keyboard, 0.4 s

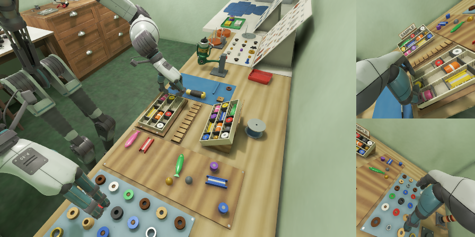R -246 410 162, 0 100 0, 89 0 -45, 119, tips 21 -14 152, 30 130 154, 6 130 155. L -44 538 667, 5 100 -2, -90 5 44, 22, tips 24 -28 133, 25 -88 135, 9 -54 92. Base. Camera 582, -2 73 69, 100 3 0

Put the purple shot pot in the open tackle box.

L> d7 r7 s99 e3 x1
